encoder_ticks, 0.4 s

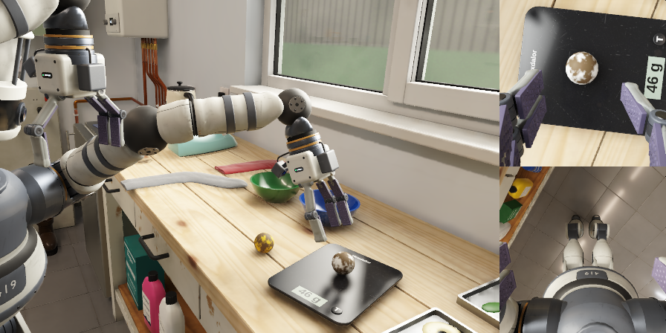R joints 170 1 86 62 -34 -112 72, 280 28 261, 0 0 -100, 0 -100 0, 120. L joints 144 -13 -62 53 70 -79 -47, 612 287 107, 41 -8 -91, -23 -97 -1, 72. Torso joints 390. Camera 750 -404 439, -38 87 -31, 91 41 3
3978,2054,3029,2757,1666,772,2863,120,3691,1899,1338,2647,2850,1146,1509,72,390

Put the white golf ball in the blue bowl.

3981,2053,3030,2753,1667,769,2863,120,3687,1892,1332,2662,2866,1156,1494,72,389
